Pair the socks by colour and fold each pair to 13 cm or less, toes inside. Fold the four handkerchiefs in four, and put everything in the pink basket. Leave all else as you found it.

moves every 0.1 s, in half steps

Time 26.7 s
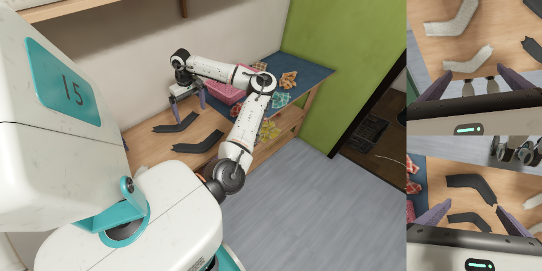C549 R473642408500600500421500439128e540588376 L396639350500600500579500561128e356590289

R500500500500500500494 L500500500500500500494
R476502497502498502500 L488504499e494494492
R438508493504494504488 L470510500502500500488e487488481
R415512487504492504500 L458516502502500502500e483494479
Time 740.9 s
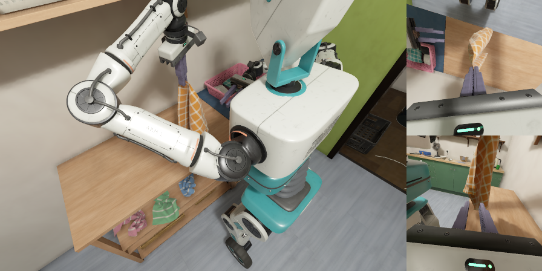C549 R512640421433525430428500569028e630606459 L474590395493597522449515415002e441553322

R496498494500496500500 L500498500500530500500
R496498494 L498500500500528500500
R494500494500496500500 L498500502500528500500
R494500492 L500500502500530500500
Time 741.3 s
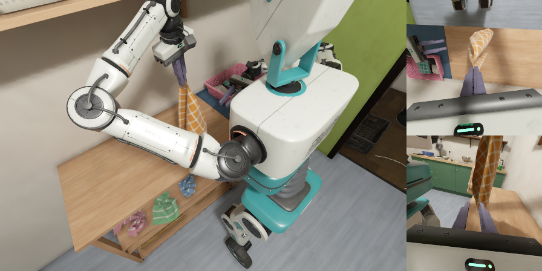C549 R511640420435525428426500567028e629607460 L473590396498597523431516429002e439556322

R494498492500496500500 L500500500500530500500
R492498492 L500500500500528500500
R492498492500496500500 L498500502500528500500e496506498
R493498490 L498500502500530500500
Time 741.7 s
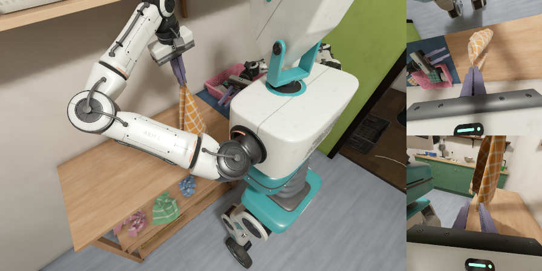C549 R510639418437525427424500565028e626608461 L473590396503597523417515446002e438558322

R492500492500498500500 L500500500500530500500
R493500490500496500500 L500502500500528500500
R493498490500496500500e484496507 L500500502500528500500
R490498491500496500500 L500500502500530500500
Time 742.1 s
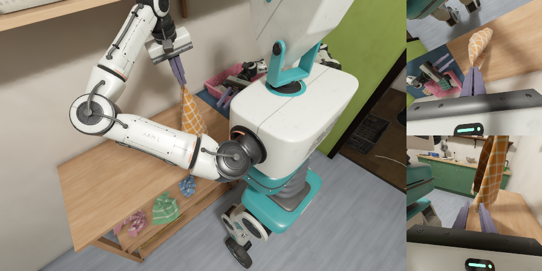C549 R508639416439525425423500563028e623608462 L473590396508597522407516466002e437561323

R490498491 L500500502500530500500
R490500491500498500500 L500500500500526500500
R494500494500498500500 L500500500500516500500
hold
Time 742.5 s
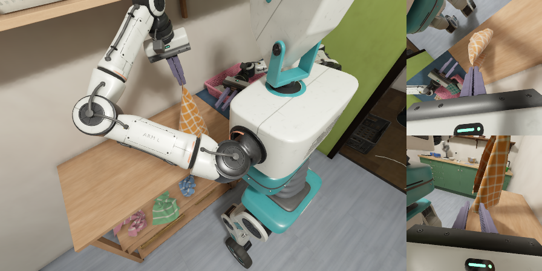C549 R506639414440525424422500562028e621608463 L473590396512597520403516481002e437563325

hold
hold
hold
hold
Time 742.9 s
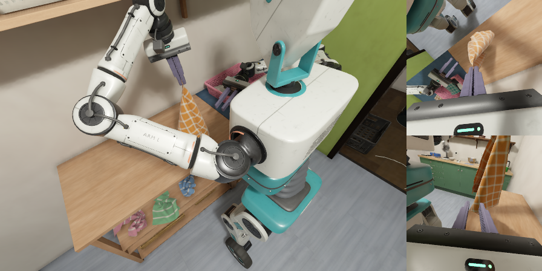C549 R506639414440525424422500562028e621608463 L473590396512597520403516481002e437563325

hold
hold
hold
hold
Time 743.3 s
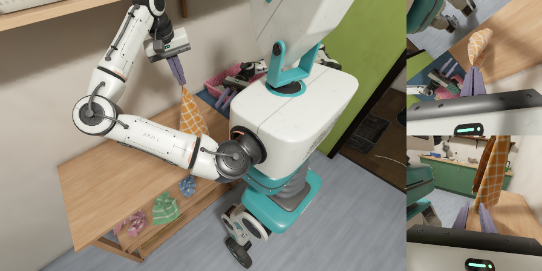C549 R506639414440525424422500562028e621608463 L473590396512597521403516481002e437563325

hold
hold
hold
hold
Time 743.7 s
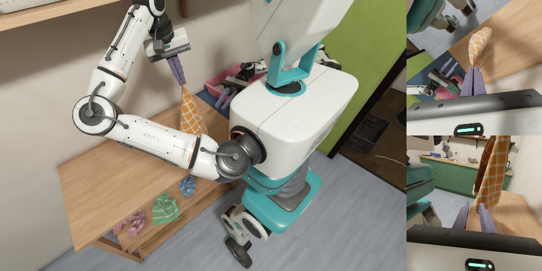C549 R506639414440525424422500562028e621608463 L473590396512597521403516481002e437563325

hold
hold
hold
hold
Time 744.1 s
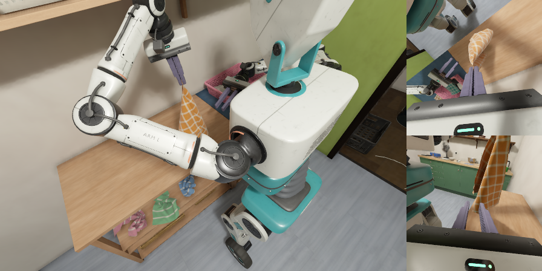C549 R506639414440525424422500562028e621608463 L473590396512597521403516481002e437563325

hold
hold
hold
hold
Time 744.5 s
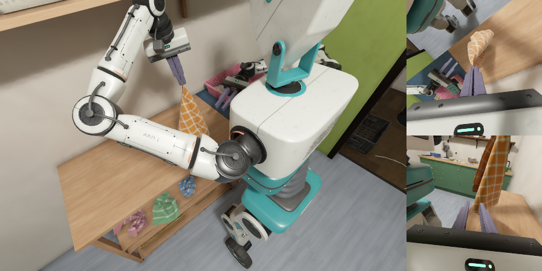C549 R506639414440525424422500562028e621608463 L473590396512597521403516481002e437563325

hold
hold
hold
hold
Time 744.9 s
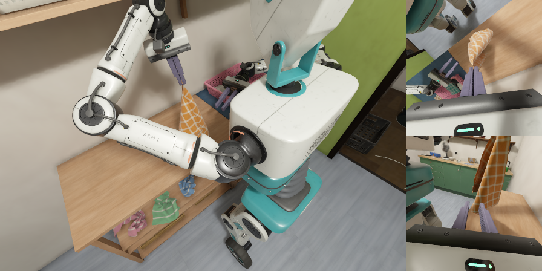C549 R506639414440525424422500562028e621608463 L473590396512597521403516481002e437563325

hold
hold
hold
hold
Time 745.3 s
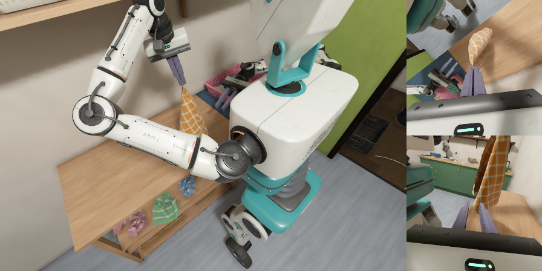C549 R506639414440525424422500562028e621608463 L473590396512597521403516481002e437563325

hold
hold
hold
hold
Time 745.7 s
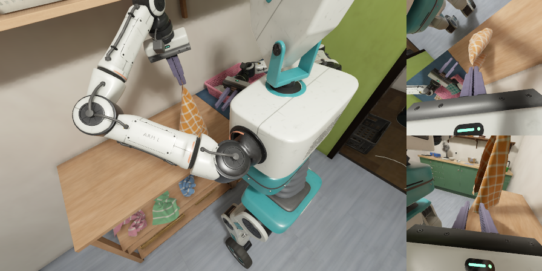C549 R506639414440525424422500562028e621608463 L473590396512597521403516481002e437563325

hold
hold
hold
hold
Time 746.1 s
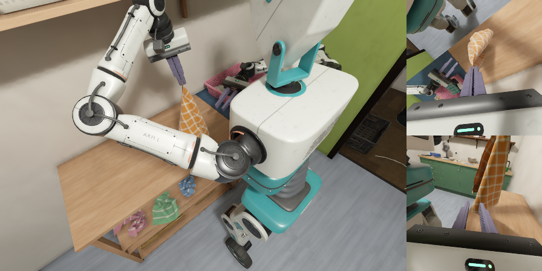C549 R506639414440525424422500562028e621608463 L473590396512597521403516481002e437563325

hold
hold
hold
hold
R493498476502504498500
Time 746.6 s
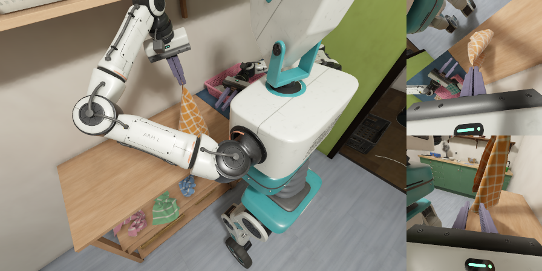C549 R506639414439525424422500563028e621608463 L473590396512597521403516481002e437563325

R485496451504510494497
R483496443506512494500
R483498447508512494500
R481500451508510494500
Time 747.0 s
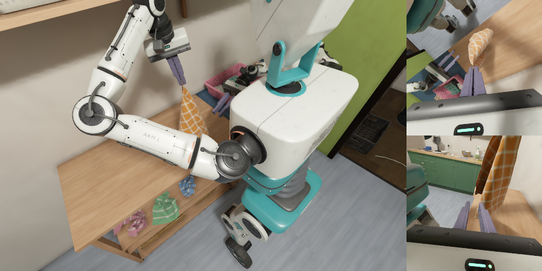C549 R502638402435531431428500569025e619605464 L473590396511597520403516481002e437563325

R478500455506510492500
R476500461506512492500
R476498465506510494500
R476500469
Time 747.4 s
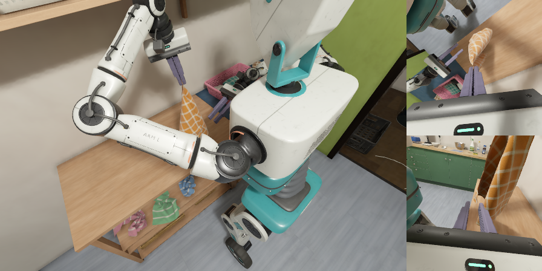C549 R497638393431537438433500574025e610597467 L473590396511597520403515481002e437563325

R474504471500502498500
R471508474500502500500
R473510475
R473512475
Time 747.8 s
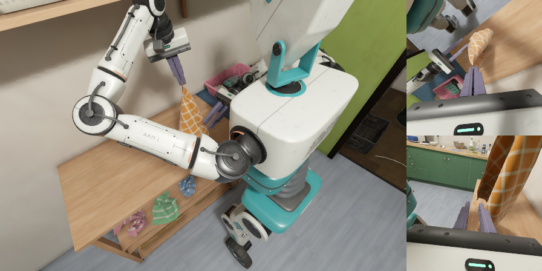C549 R491640387431537438433500575025e599592468 L473590396511597520403515481002e437563325

R473514477
R475518479
R475520479
R475520481
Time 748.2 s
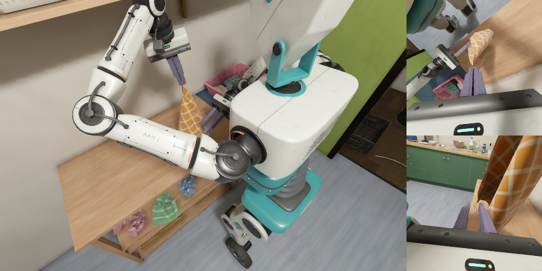C549 R485644382431537438433500574025e587589467 L473590396511597520403515481002e437563325

R477520483
R487512489
hold
R502500500 L500500500
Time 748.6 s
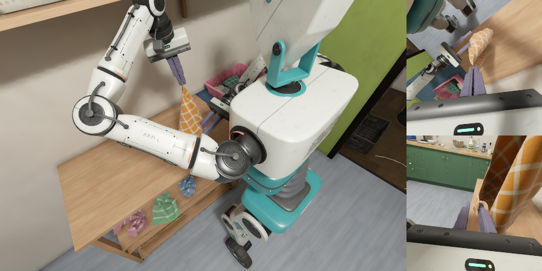C549 R482646380431537438433500575025e581588466 L473590396512597521403516481002e437563325

hold
hold
hold
hold
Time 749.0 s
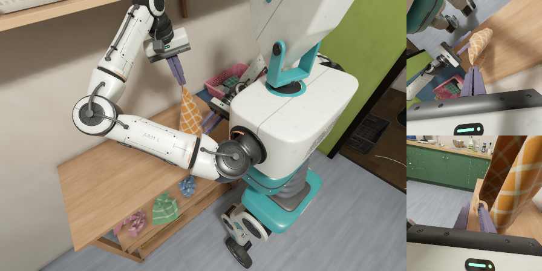C549 R483646380431538438433500575025e581588466 L473590396512597521403516481002e437563325

hold
hold
hold
hold
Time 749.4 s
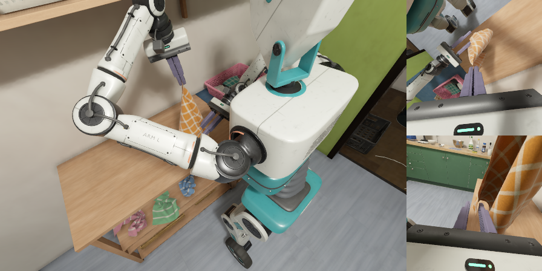C549 R483646380431538438433500575025e581588466 L473590396512597521403516481002e437563325

hold
hold
hold
hold
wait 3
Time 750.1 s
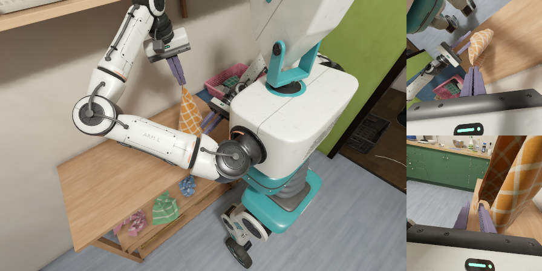C549 R483646380431538438433500575025e581588466 L473590396512597521403516481002e437563325

hold
hold
hold
hold
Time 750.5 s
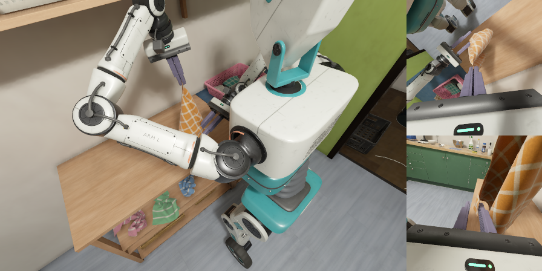C549 R483646380431538438433500575025e581588466 L473590396512597521403516481002e437563325

hold
hold
hold
R500500500500500500493
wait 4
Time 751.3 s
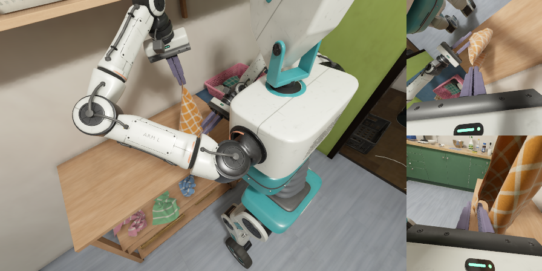C549 R483646380431538438433500575018e581588466 L473590396512597521403516481002e437563325

hold
R500500500500500500495
hold
R500500500500500500487
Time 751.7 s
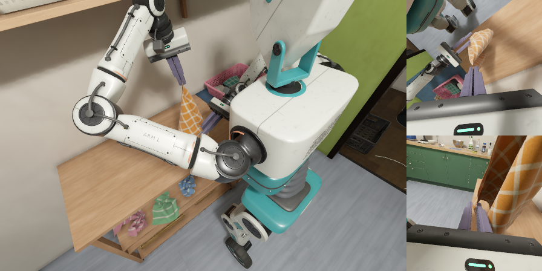C549 R483646380431538438433500575003e581588466 L473590396512597521403516481002e437563325

hold
hold
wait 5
R504496506504502496500 L496500496498490500500e501492490
R509492517510504493500 L493502490496478498500
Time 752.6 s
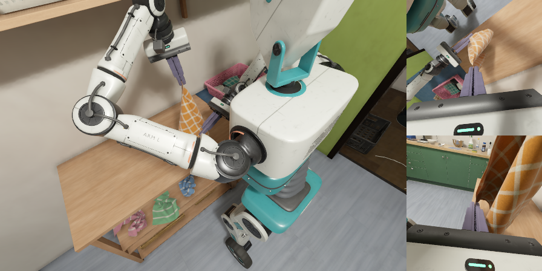C549 R483646381431539439434500575002e580585466 L473590396511597520404515478002e437562324

R513490521515504491500 L491502485496474496500
R513490521515504491500 L491504487496474496500
R511490521513504491500 L491504489496474498500
R511490521513504489500 L489506487496474498500
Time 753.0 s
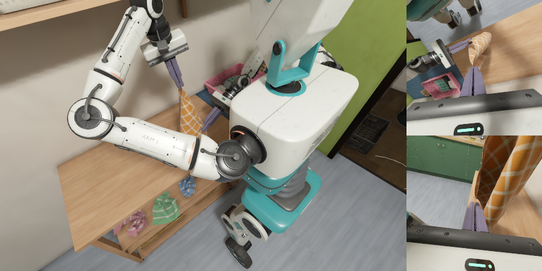C549 R486643385432549446436496577002e579567461 L471591393510598520411517458002e436562321

R513488519513502487500 L489506485496472498500
R513486519511502487500 L487508483496470498500
R515486519509500486500 L487510483496470498500
R515486519509500486500 L487512483496470496500e499498478
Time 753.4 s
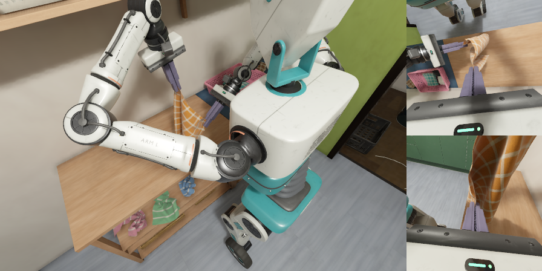C549 R489640390437560451437496577002e581555456 L468593390507598519422517439002e436563317

R515482519509502486500 L485514481494470496500
R515482517511502487500 L485516481494470498500
R515484517511500487500 L485516481496470498500
R515482519509500484500 L485516481496470498500
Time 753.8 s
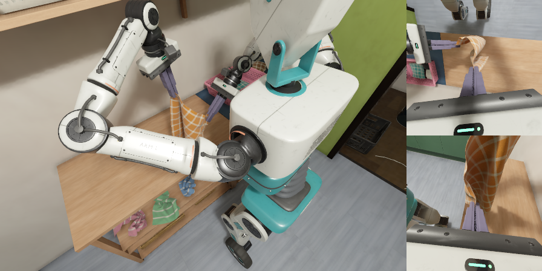C549 R492637394443570457437497578002e585546451 L465596386505598517439517423002e435563312

R513482517509502486500 L485518481496470496500
R511482515509502486500 L485518481496470496500
R509484513509500486500 L485518479496470498500
R507482512511500487500e500470472 L485518481494470498500e499502478
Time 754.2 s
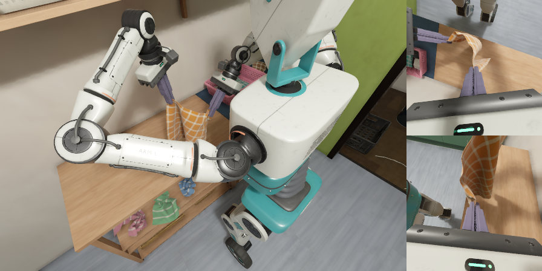C549 R495633397451578462437499578002e587541447 L461600381504599515459516410002e434565308

R507482510511500487500e496468470 L487516481494470496500
R508482508511500487500 L487516481496470496500
R506482508509502486500 L485518481496470498500
R504482508509502486500 L485518481494470498500
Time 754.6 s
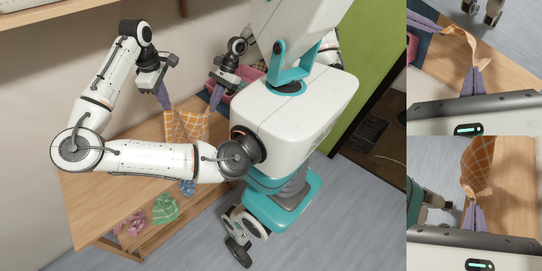C549 R496629399459586468438499578002e587535441 L458604377504599513481513403002e434567303

R503482510511500487500 L487518479494470498500
R506482508511500487500 L487520479496470498500
R506482506511500487500 L485518481496470496500
R504482506511500487500 L487518483496470496500
